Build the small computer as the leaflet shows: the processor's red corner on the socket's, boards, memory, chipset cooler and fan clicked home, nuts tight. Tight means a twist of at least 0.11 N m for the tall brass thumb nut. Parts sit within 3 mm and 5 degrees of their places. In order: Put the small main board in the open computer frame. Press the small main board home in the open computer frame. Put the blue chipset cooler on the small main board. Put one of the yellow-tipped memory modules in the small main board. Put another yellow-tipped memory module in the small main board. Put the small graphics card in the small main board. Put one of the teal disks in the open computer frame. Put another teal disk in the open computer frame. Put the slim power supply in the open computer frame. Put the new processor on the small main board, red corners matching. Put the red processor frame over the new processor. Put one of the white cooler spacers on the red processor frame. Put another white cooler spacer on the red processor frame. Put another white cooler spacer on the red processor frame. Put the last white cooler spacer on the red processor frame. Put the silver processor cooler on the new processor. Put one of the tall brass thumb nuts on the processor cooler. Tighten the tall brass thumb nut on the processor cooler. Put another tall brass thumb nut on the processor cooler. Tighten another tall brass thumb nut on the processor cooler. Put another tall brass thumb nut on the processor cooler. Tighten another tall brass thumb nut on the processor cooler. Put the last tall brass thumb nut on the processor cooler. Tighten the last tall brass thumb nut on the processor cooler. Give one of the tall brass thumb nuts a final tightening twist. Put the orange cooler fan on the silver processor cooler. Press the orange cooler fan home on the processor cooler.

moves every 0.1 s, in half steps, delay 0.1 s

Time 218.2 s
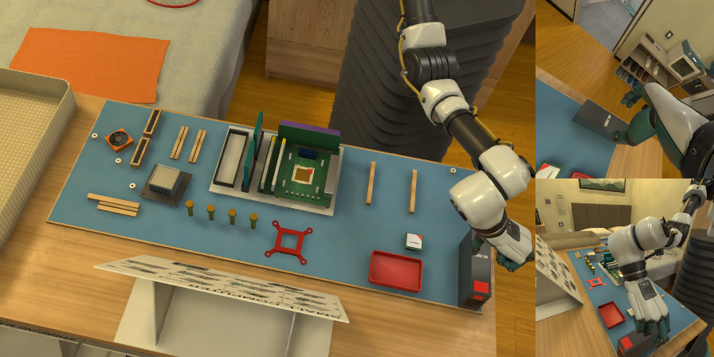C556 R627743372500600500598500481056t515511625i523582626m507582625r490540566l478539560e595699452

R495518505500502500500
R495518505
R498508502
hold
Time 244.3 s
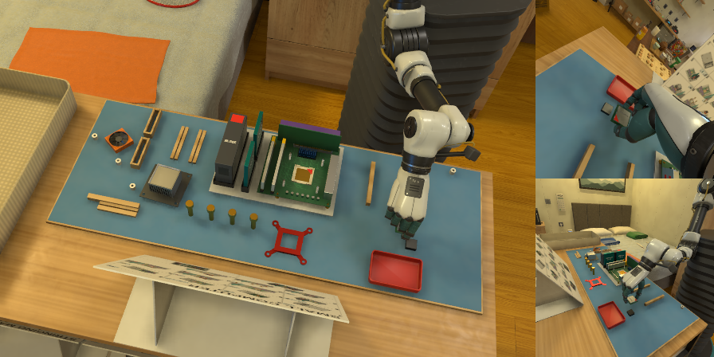C556 R587759400500600498481498402022t515521625i515573625m506544570r490540563l478539557e591729504

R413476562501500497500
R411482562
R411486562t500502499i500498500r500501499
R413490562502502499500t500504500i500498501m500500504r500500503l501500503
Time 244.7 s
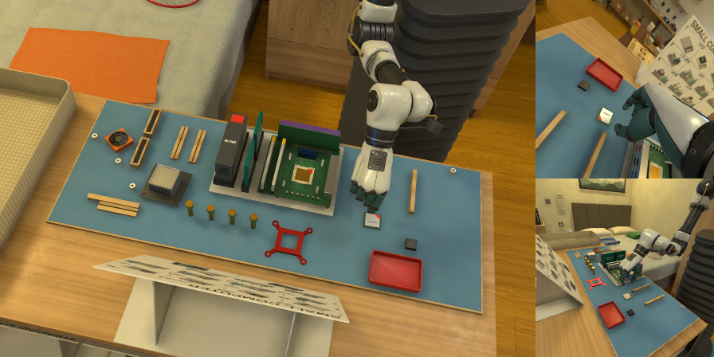C556 R566754414501600498481498402017t515525624i515571625m506544570r490540563l478539557e569730515

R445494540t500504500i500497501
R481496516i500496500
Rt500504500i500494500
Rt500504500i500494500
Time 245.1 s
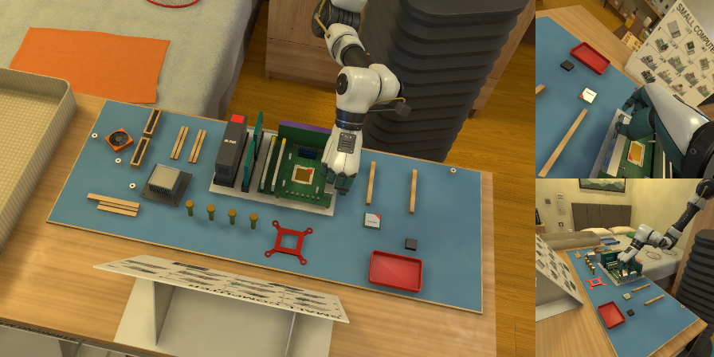C556 R559754419502600498480499402012t515528624i515567625m506543574r490540566l479539560e558728521

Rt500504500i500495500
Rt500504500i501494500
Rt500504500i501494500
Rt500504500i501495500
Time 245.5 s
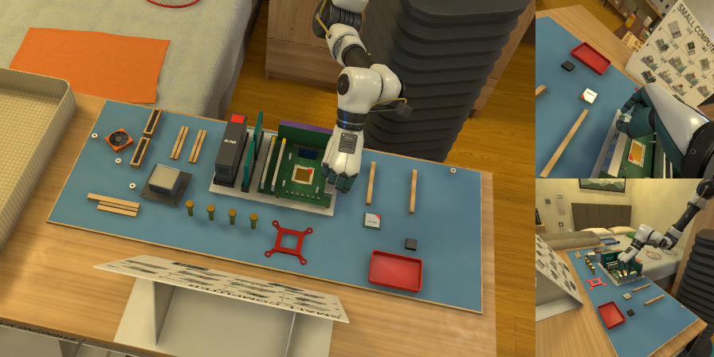C556 R559754419502600499480499402004t515533624i516560626m506543574r490540566l479539560e558728520

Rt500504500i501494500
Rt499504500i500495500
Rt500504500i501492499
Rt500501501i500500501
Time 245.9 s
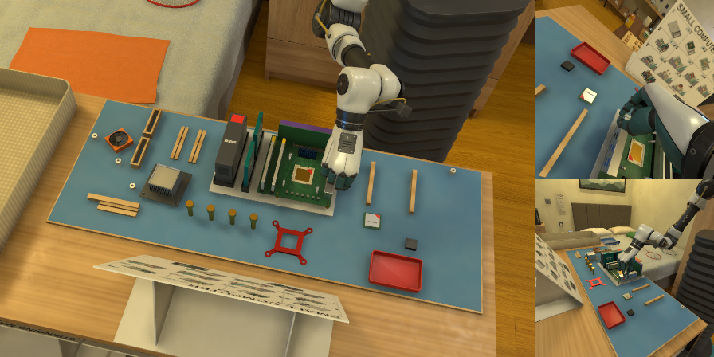C556 R559754419501600499480499402000t515538624i516554626m506543574r490540566l479539560e558728520

Rt499488503i498516503
Rt500474503i498532503
Rt501462500i499544499
Rt502468498i500538495
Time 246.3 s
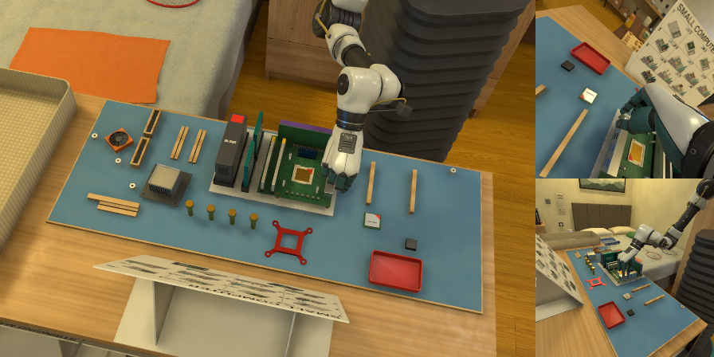C556 R559754419502600499480499402023t515521628i515575629m506544574r490540566l479539560e558728520

Rt500473495
hold
hold
R503496501500498500500t500499500i500499501
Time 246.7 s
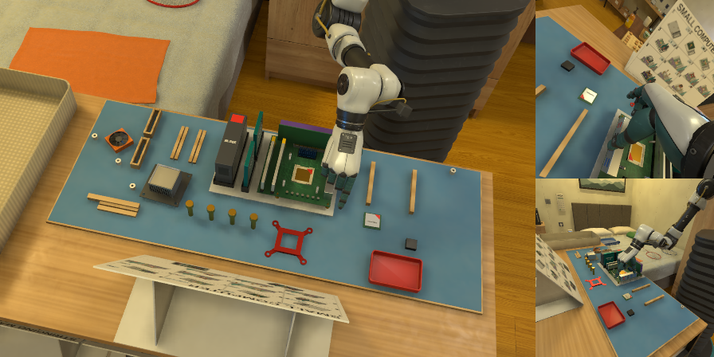C556 R559754419502600499480499402070t515490623i515605624m506544574r490540566l479539560e558728520

R507498497500484500500t500515501i500489502
R512500493500470500500t500516500
R515502489500462500500t500513498i500486496
R517500489500460500500t500508493i500489492
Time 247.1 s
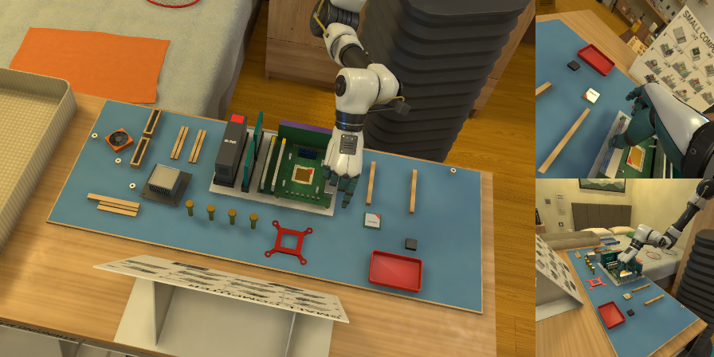C556 R560754418502600499494499400051t515503624i515595626m506544574r490540566l479539560e555727520

R517500489500460500500t500510486i500487484
R518500491500460500500t501511493i500494498
R518502491500460500500t501515497i502486497m500500498r500500498l500500498
R518502491498460501500t500500495i501499495m500500501r499500500l500499500
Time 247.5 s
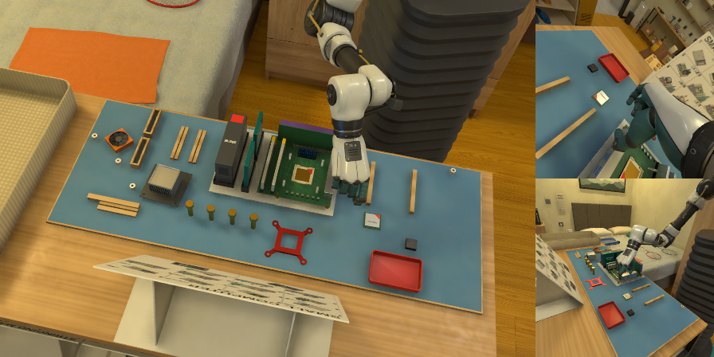C556 R563755416501600500522500403032t516516614i515581616m506544574r490540566l479539560e552724516

R518502491498460501500t500506496i501493496m500500499r500500499l500500499
R518500491500460500500t501514494i502486496m500500497r500501498l500501498
R517500489500460500500t499497500i499502499m500500501r500500501l500500501
R517502489500460500500t501504497i501496494m500500499r500500499l500500499
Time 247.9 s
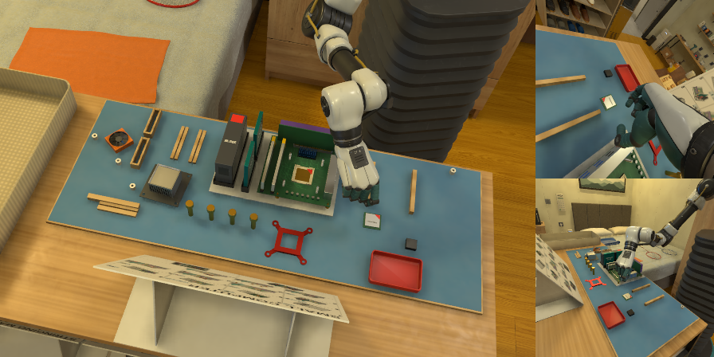C556 R567756414501600500549499413013t516527609i517566611m506544572r490541564l479540558e551722511

R516502491500462500500t499487499i498513498m500500502r500500502l500500502
R518502491500462500500t500492499m500500501l500500501
R518504491500460500500
R518504491500460500500
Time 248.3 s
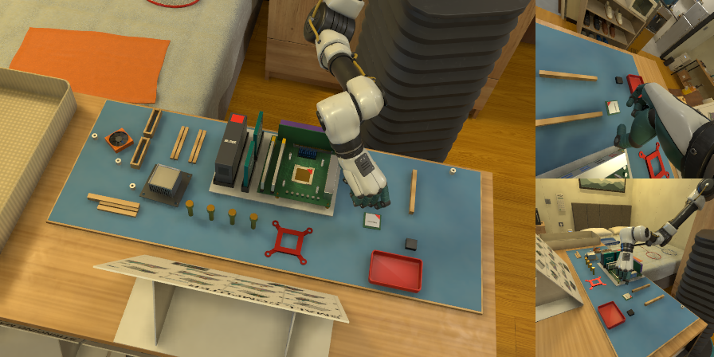C556 R570757411501600500571500430030t515516608i516578609m506543574r490540566l478539559e553720504

R516502491500460500500
R518504491498460501500
R518504491498460501500
R518506491501460502500
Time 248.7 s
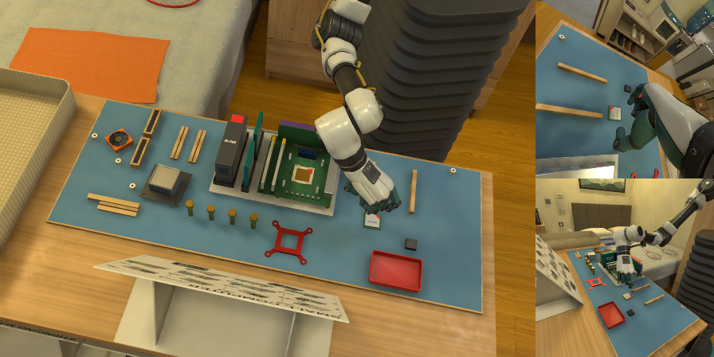C556 R573759409501600500588499453032t516515608i516579609m506543574r490541566l478539560e558718495

R516508491501460502500
R516510491500462500500
R513510495498472501500
R509508496498482501500
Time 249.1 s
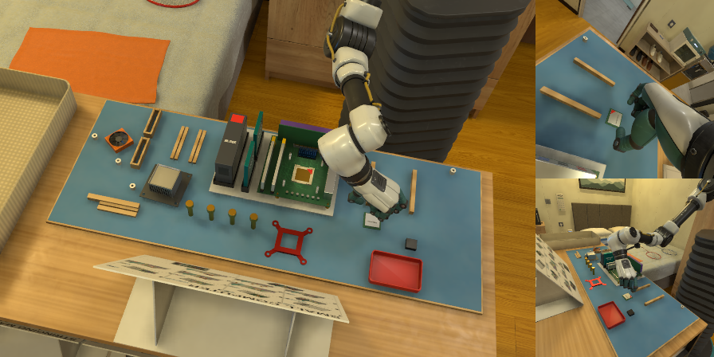C556 R576761407500600500598500479032t516515608i516579609m506543574r490541566l478539560e564714486

R504504500
hold
R502498504500500500500
hold
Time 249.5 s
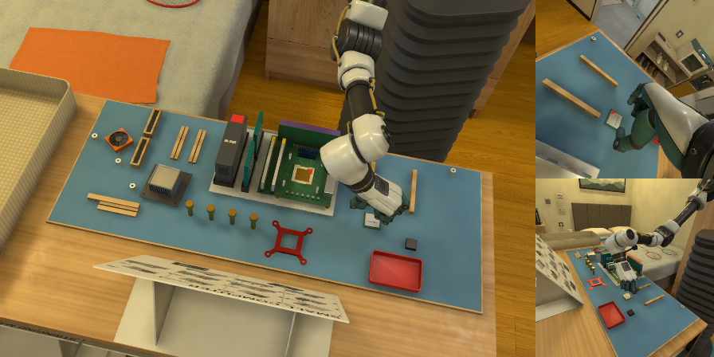C556 R577763406500600500599500484032t516515608i516579609m506543574r490541566l478539560e565714485

hold
hold
R501518502
R500538500
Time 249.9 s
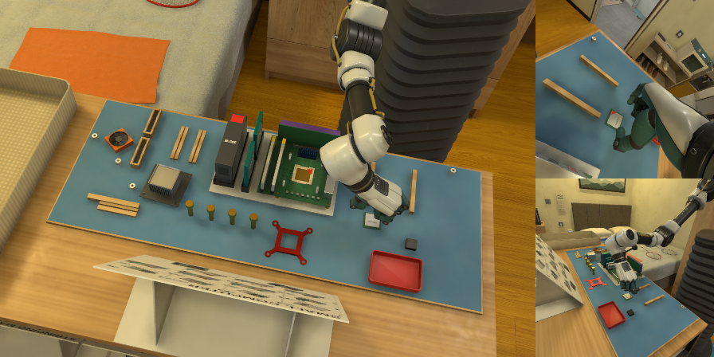C556 R577764406500600500599500485032t516515608i516579609m506543574r490541566l478539560e565714485

R501540502
R501526502
R502518504
R501510502
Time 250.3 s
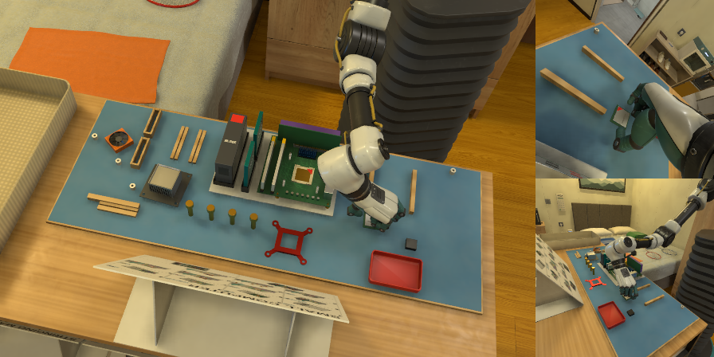C556 R577772406500600500599500484032t516515608i516579609m506543574r490541566l478539560e567713484

hold
hold
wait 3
R503500503
R503502503500498500500
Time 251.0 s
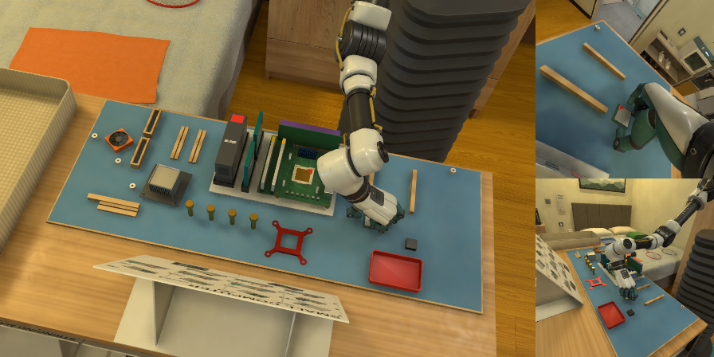C556 R577773406500600500599500484032t516515608i516579609m506543574r490541566l478539560e567713484

R503504503
R503504501
R503504501
R501502502
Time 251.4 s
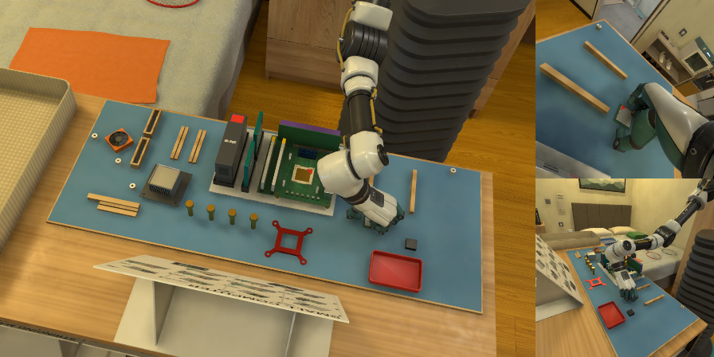C556 R577774406500600500599500485032t516515608i516579609m506543574r490541566l478539560e567713483

R502496504
hold
Rt500499500
hold
R501496502
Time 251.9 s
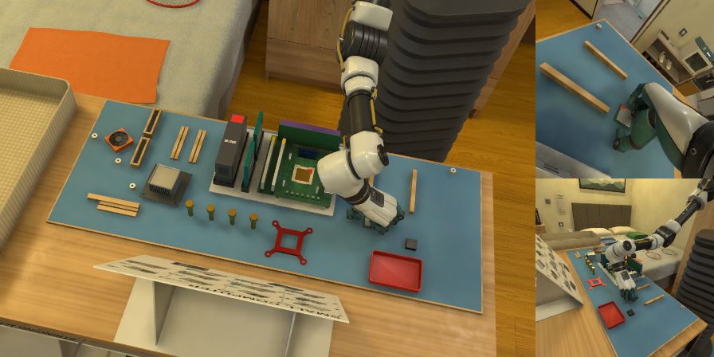C556 R577774406500600500599500485032t516514608i516580609m506543574r490541566l478539560e567713483

hold
Rt501505498i501495499
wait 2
Rt500505500i500495500
Rt500504500i500495500
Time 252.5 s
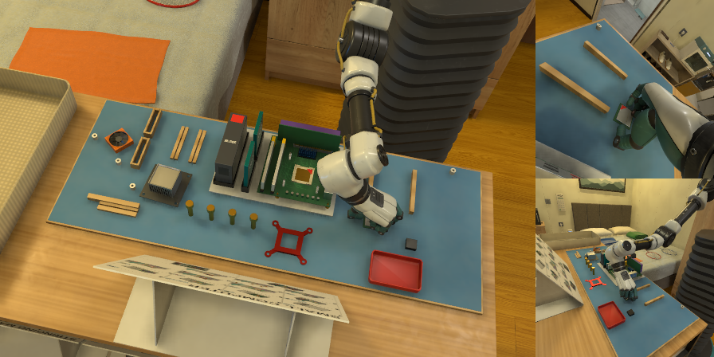C556 R577774406500600500599500485025t517519606i516575608m506543574r490541566l478539560e567713483

Ri500495500
Ri500495500
Rt500501500i500501500
Rt501503500i500502500
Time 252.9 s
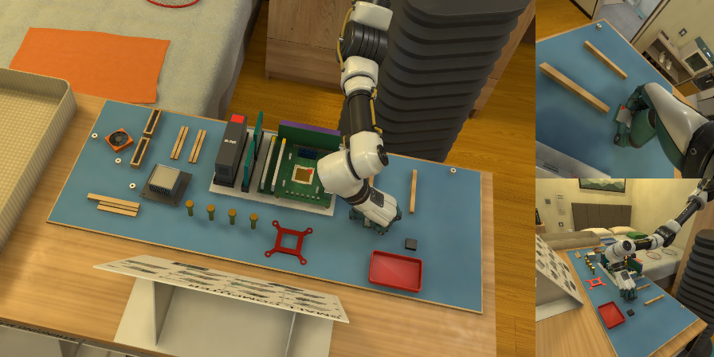C556 R577774406500600500599500485018t517523606i517568608m506543574r490541566l478539560e567713483

Rt501504500
Rt501504500
Rt500500499i500498499
Rt500501499i501495499m500500498r500500498l501500498
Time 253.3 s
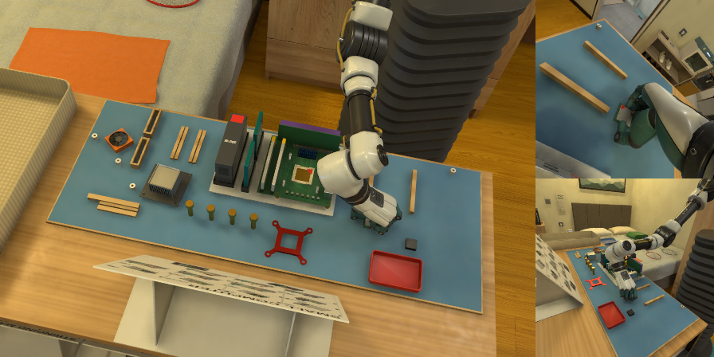C556 R577774406500600500599500485016t517526607i517571608m506543574r490541566l478539560e567713483

Rt500502499m500500497r500500497
Rm500500497l501500497
Rt500504499i500496499m500500497r500500497
R501496502m500500497r500500497l500500498
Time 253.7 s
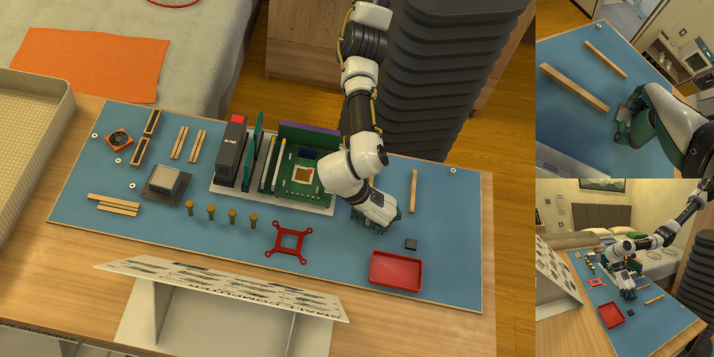C556 R577774406500600500599500485016t517525606i517569608m506543571r490540563l479539557e567713483

R501492502m500500497r500500497l500500498
R503486501m500500497r500500497l500500498
R503480503
R502478504m500500497r500501498l500501498
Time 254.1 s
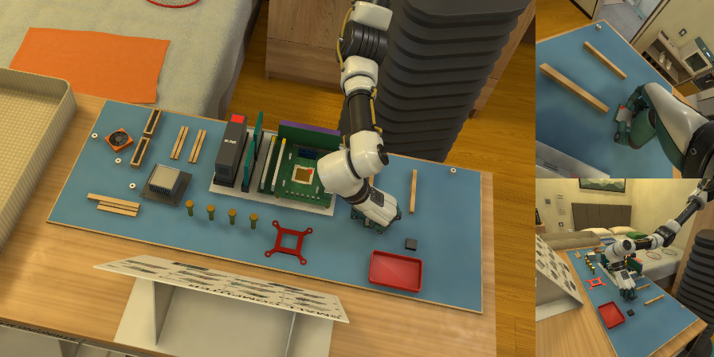C556 R577773406500600500599500485016t517525606i517569608m506544567r490540560l479539554e567713483

R502482504
hold
Rm500501499r499501499l500501499
hold
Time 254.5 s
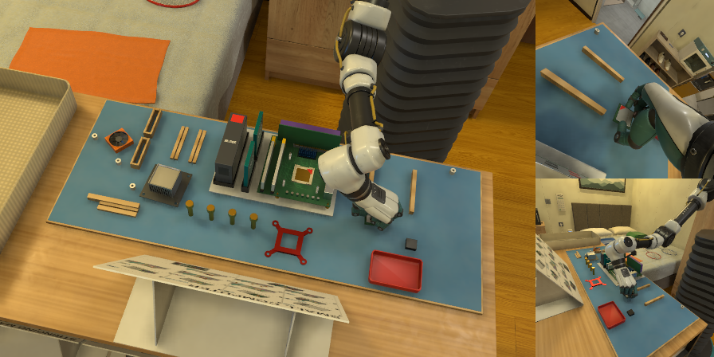C556 R577770406500600500599500485016t517525606i517569608m506544564r490542558l478541552e566713484

hold
R515494500
R533492497500502500500
R558488494502504499500
R578486490503506497500
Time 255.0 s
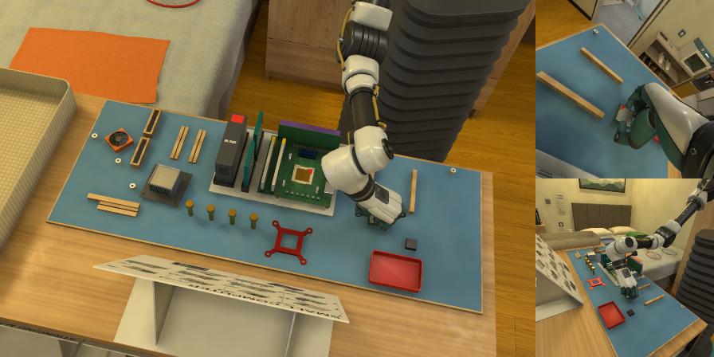C556 R581770406500600500599500484016t517525606i517569608m506544564r490542557l478541552e570714484

R583484487503508497500
R575486489
R555488492502504499500
R533492497
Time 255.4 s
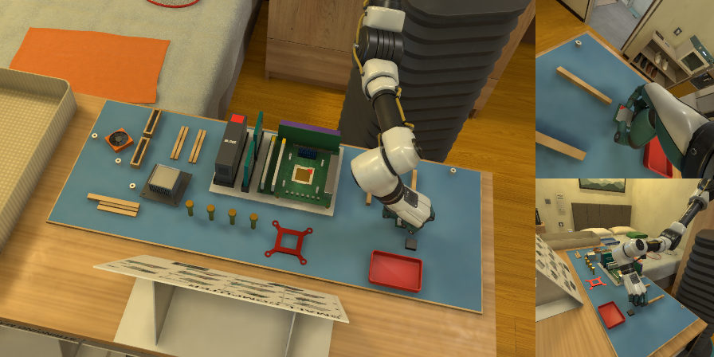C556 R597768403502600502598498480016t517525606i517569608m506544564r490542557l478541552e579715482

R513496501500502500500
R505496502
hold
hold
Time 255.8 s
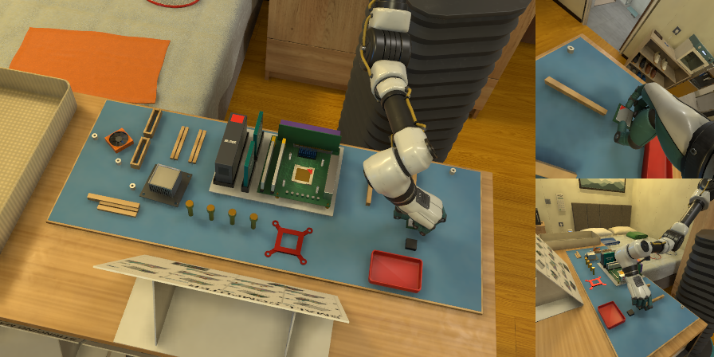C556 R599767403502600502598498479016t517525606i517569608m506545564r490542557l478541552e580715482

hold
B504499500
B512497500
B521495500
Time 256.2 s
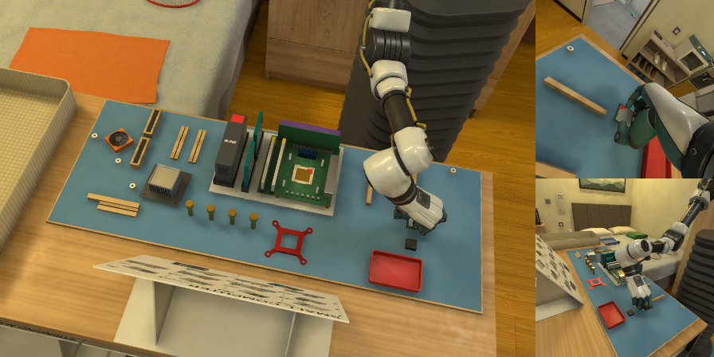C556 R599767402502600502598498479016t517525606i517569608m506545564r490542557l478541552e580715480

B526493500
B522494500
B512497500
hold
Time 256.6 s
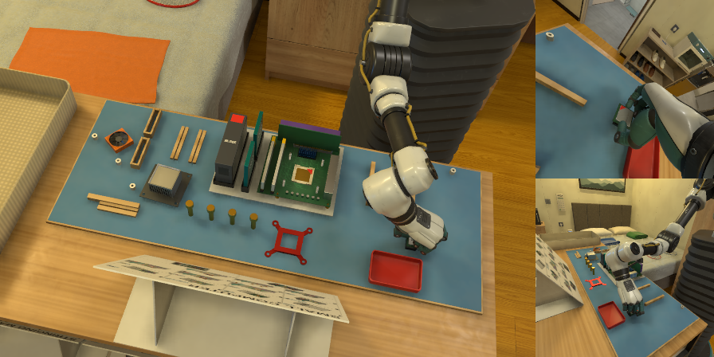C556 R598769390503600503598498479016t517525606i517569608m506545564r490542557l478541552e579715471

hold
hold
hold
hold
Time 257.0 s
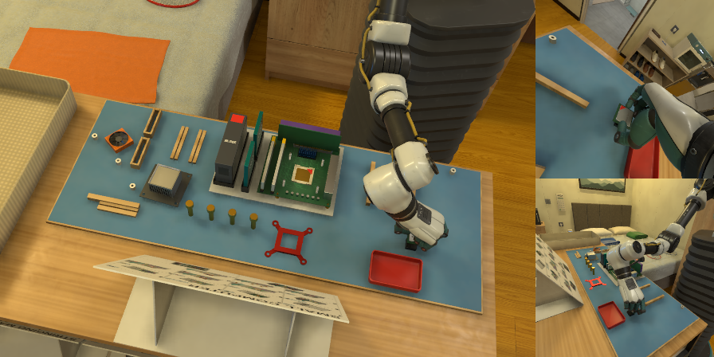C556 R598767393502600502598498479016t517525606i517569608m506545564r490542557l478541552e579715472

hold
hold
hold
hold
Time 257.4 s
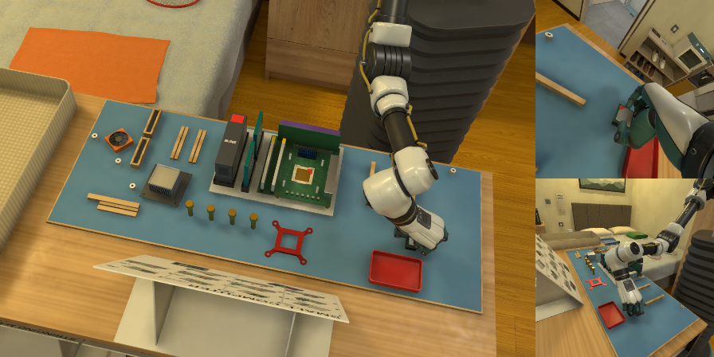C556 R598767392503600503598498479016t517525606i517569608m506545564r490542557l478541552e579715471

R501498508
R501502508499500498500
hold
hold
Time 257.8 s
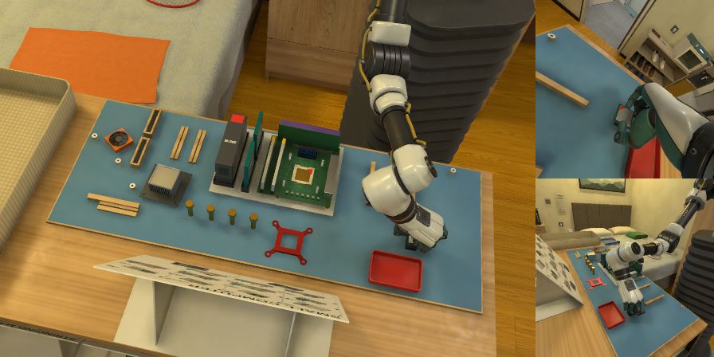C556 R598768393503600502598497479016t517525606i517569608m506545564r490542557l478541552e579716472

hold
hold
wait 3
R501498502
R498498501501500502500
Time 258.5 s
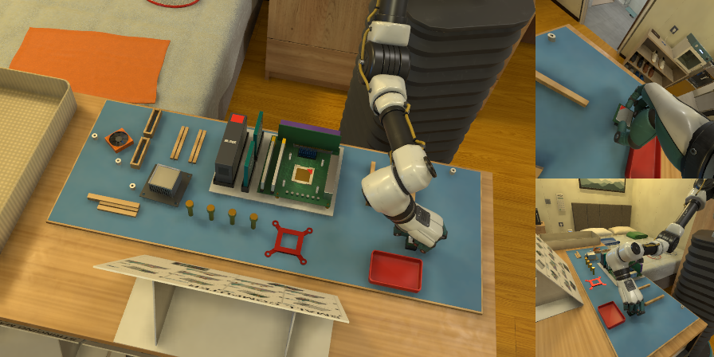C556 R598768393503600502598497479016t517525606i517569608m506545564r490542557l478541552e579715472

R496498500
R496498500
R497502499502500499500
R500504500
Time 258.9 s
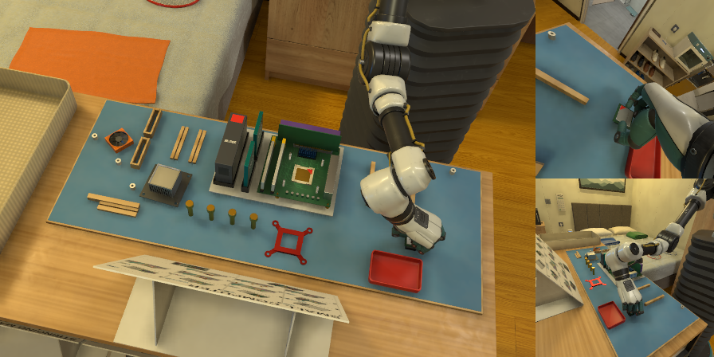C556 R597769392503600503598498479016t517525606i517569608m506545564r490542557l478541552e579715471

R501506502
R502508504
R503510503
R503510503
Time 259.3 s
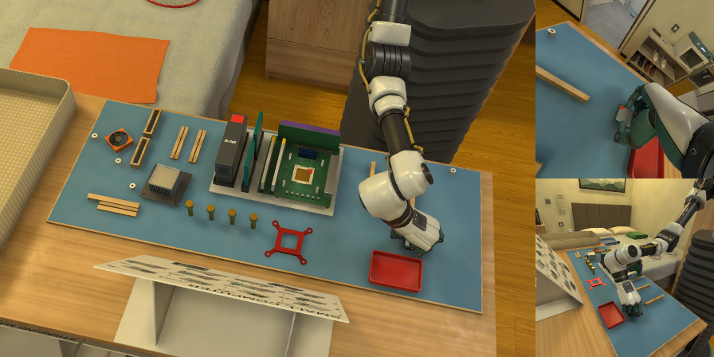C556 R597771392503600504598498479016t517525606i517569608m506545564r490542557l478541552e579714470

hold
R501494502
R501494502
hold
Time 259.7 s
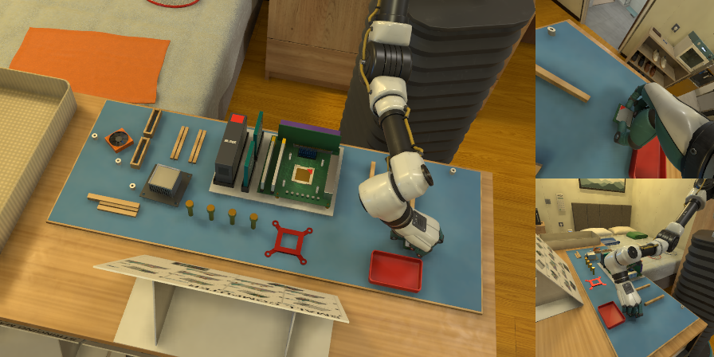C556 R597771392503600504598498479017t517525606i517569608m506545564r490542557l478541552e579714470

hold
hold
hold
Rt500502499i500498499
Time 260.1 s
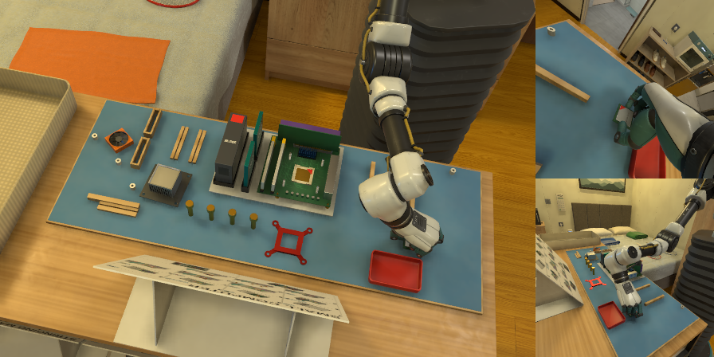C556 R597771392503600504598498479017t517525606i517569608m506545564r490542557l478541552e579714470

Rt500501500i500499500
Rt500498500i500502500
Rt499495501i499504500
Rt499492501i499509500m500500502r500500502l500499501
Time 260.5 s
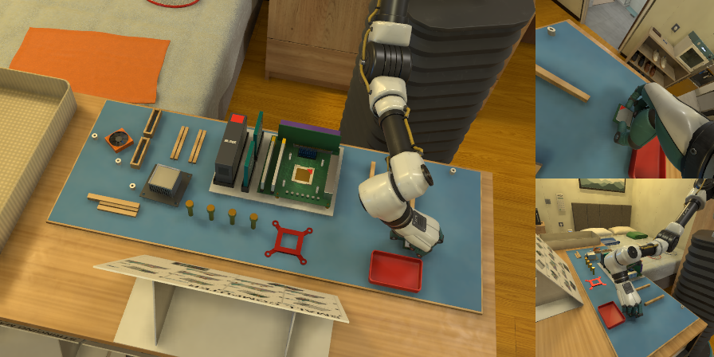C556 R597771392503600504598498479019t517523607i517570608m506545564r490542557l478541552e579714470

Ri499507500m500499505r500500503l501498503
Rt499496500m500500506r500499503l501498503
Rm500500506r500500502l501499505
Rm500500505r500500502
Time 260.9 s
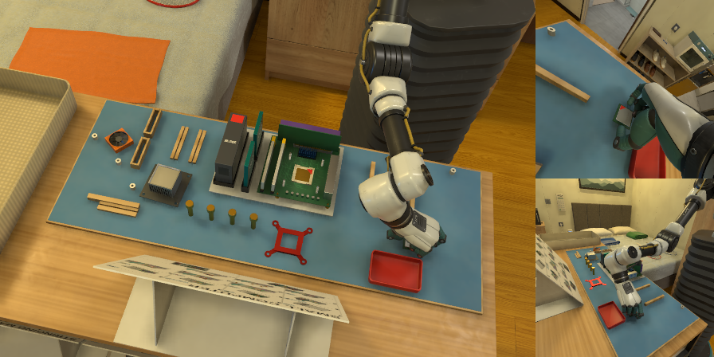C556 R597771392503600504598498479029t516517607i516577608m506544570r490541561l479539556e579714470

Rr500500502
R501488502m500500502r500500502l500500502
R501472502m500500501r500500502
R502462504r500500502
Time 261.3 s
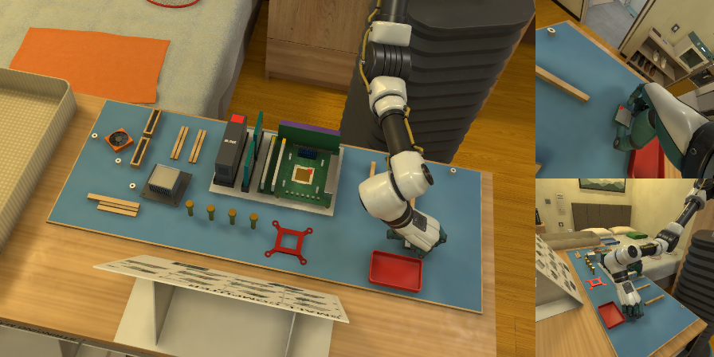C556 R597769392503600504598498479029t516517607i516577608m506544574r490541564l479539559e579714470

R503460503
R502468504r500499501
R501476502r500499501
R501486502
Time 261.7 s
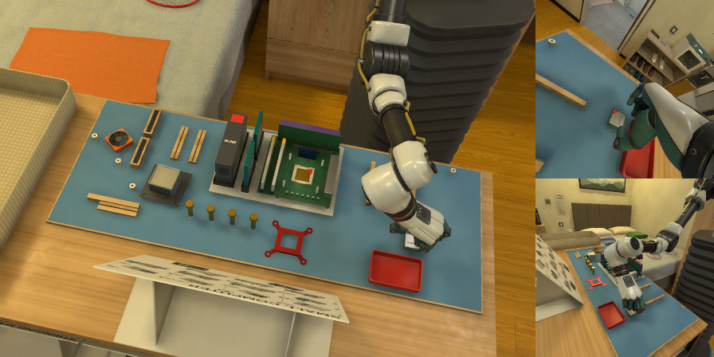C556 R597763392503600503598498479029t516517607i516577608m506544574r490540565l479539559e578715471

Rr500500501
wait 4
Ri500501501
Rt502496507i499506509
Rt503487515i498516516
